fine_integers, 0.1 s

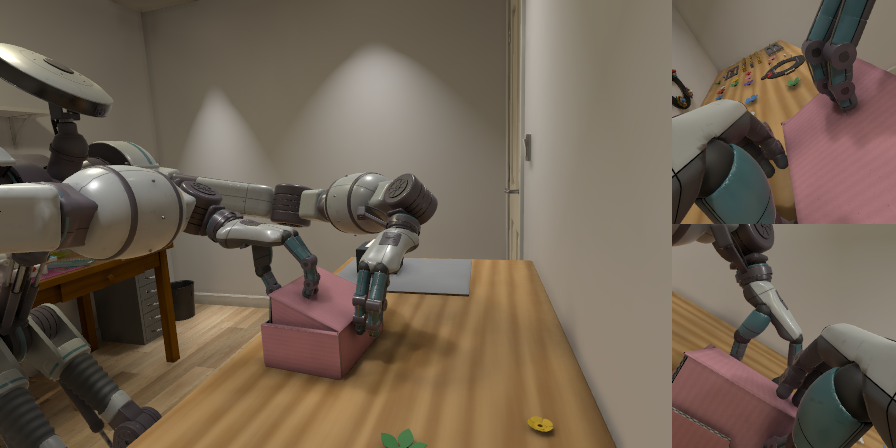R 715 -56 115, 40 -5 -92, 91 -10 40, 47, tips 22 24 154, 30 90 155, 6 92 155. L 852 -38 63, -13 -17 -98, 1 98 -18, 63, tips 21 -16 153, 29 -100 155, 6 -100 155. Base. Camera 1033 -727 351, -32 93 -16, 95 32 -6
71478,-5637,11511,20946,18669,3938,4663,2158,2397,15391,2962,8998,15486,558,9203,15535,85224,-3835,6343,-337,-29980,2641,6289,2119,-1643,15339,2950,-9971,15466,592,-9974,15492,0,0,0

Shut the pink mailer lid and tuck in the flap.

71484,-5651,11382,20951,18678,3934,3163,2164,2972,15290,2964,8792,15468,558,8603,15434,85228,-3856,6322,-341,-29981,2642,6339,2137,-1640,15338,2946,-9951,15464,593,-9986,15492,-5,-10,-1
